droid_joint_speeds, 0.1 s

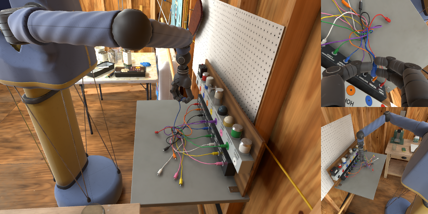R joints 97 16 -108 99 -70 2 25, 734 63 211, 3 7 -100, -85 53 1, 4, tips 0 -16 158, 15 8 160, -15 13 160. Torso joints 853. Base. Camera 874 -969 837, -21 81 -54, 97 26 1

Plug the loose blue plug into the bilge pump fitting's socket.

[-0.17, -0.47, 0.12, -0.53, -0.13, -0.08, 1.26, 1.00, 0.000, 0.000, 0.000, 0.000, 0.000, 0.000, 0.000, 0.000, 0.000, -0.012, 0.000, 0.000, 0.00]
